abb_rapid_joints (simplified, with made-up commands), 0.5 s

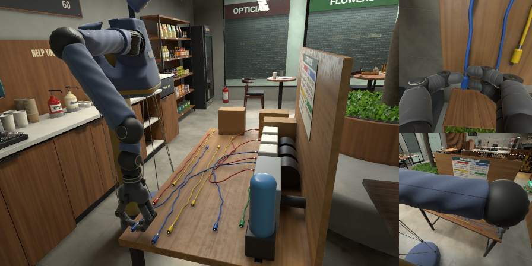R joints 74 98 -120 74 -46 9 85, 258 -1040 34, -3 -7 -100, 97 -25 -1, 7, tips 0 -16 157, 15 12 159, -15 15 160. Torso joints 917. Base. Camera 543 -1743 637, -5 94 -34, 100 4 -5
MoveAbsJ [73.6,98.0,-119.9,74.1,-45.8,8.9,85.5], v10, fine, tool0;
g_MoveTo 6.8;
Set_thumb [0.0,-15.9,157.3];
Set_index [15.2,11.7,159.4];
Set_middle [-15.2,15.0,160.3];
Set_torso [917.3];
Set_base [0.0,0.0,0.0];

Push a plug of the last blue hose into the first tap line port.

MoveAbsJ [73.9,100.0,-116.2,75.6,-49.5,7.8,83.7], v50, fine, tool0;
g_MoveTo 0.0;
Set_thumb [0.0,2.2,146.2];
Set_index [15.2,-4.3,150.4];
Set_middle [-15.2,-2.0,150.3];
